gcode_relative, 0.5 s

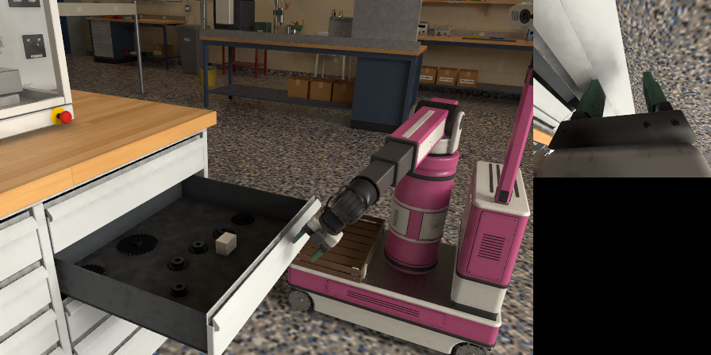R 180 759 86, 58 0 -82, -82 1 -58, 60. Camera -147 1750 728, 39 -84 -39, -90 -43 3

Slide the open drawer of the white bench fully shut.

G91 G1 X97.8 Y0.1 Z0.3
